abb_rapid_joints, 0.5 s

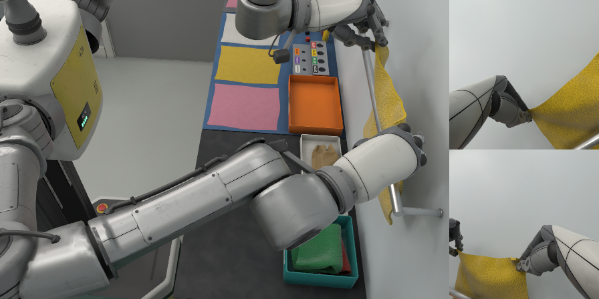R joints 102 86 -90 102 129 4 11, 757 -288 571, 53 70 -48, 67 -1 74, 0, tips 17 42 136, 18 56 136, 7 49 68, -11 47 60. L joints 135 31 -106 80 -128 66 -86, 758 -58 577, 74 13 -67, -67 1 -74, 0, tips 17 -42 136, 18 -56 136, 7 -49 68, -11 -47 61. Torso joints 702. Base. Camera 525 -720 1036, -5 64 -77, 100 7 0
T_ROB_R: MoveAbsJ [102.3,86.1,-90.4,102.0,128.6,4.0,10.5], vmax, fine, tool0;
T_ROB_R: g_MoveTo 0.0;
T_ROB_R: Set_thumb [17.0,42.0,135.8];
T_ROB_R: Set_index [18.0,55.6,135.7];
T_ROB_R: Set_middle [7.0,48.7,67.7];
T_ROB_R: Set_ring [-11.5,46.6,60.4];
T_ROB_L: MoveAbsJ [135.3,30.5,-106.2,79.6,-127.5,66.5,-86.0], vmax, fine, tool0;
T_ROB_L: g_MoveTo 0.0;
T_ROB_L: Set_thumb [16.9,-41.6,135.5];
T_ROB_L: Set_index [17.8,-56.4,135.9];
T_ROB_L: Set_middle [6.9,-48.9,67.5];
T_ROB_L: Set_ring [-10.8,-46.5,60.6];
Set_torso [701.8];
Set_base [0.0,0.0,0.0];

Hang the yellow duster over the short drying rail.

T_ROB_R: MoveAbsJ [100.8,93.2,-93.9,115.4,128.8,14.4,5.6], vmax, fine, tool0;
T_ROB_R: g_MoveTo 0.6;
T_ROB_R: Set_thumb [20.0,63.9,127.3];
T_ROB_R: Set_index [21.7,36.5,128.3];
T_ROB_R: Set_middle [7.0,48.1,68.0];
T_ROB_L: MoveAbsJ [137.7,29.9,-107.6,95.2,-133.4,77.5,-71.4], vmax, fine, tool0;
T_ROB_L: g_MoveTo 0.4;
T_ROB_L: Set_thumb [19.7,-63.2,127.5];
T_ROB_L: Set_index [21.7,-36.6,128.2];
T_ROB_L: Set_middle [6.9,-48.2,67.7];
T_ROB_L: Set_ring [-10.8,-46.6,60.6];
Set_base [0.1,-0.1,0.0];
